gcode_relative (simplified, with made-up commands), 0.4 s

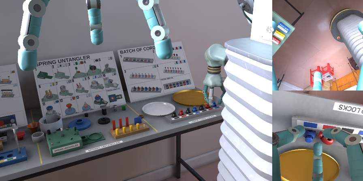R 24 -533 43, 0 0 -100, 100 -8 0, 33, tips 0 -34 146, 18 10 148, -16 10 146. L 538 261 497, 0 0 -100, 0 -100 0, 142, tips 0 82 147, 71 -41 147, -71 -41 147. Base. Camera 536 581 553, -12 -93 -34, -99 15 -5

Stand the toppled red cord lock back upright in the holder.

T1 G91 G1 X-1.1 Y2.4 Z-3.1 A0.0 B0.1 C-4.0 S32.2
T1 M100 (index) -1.4 -0.6 -0.8
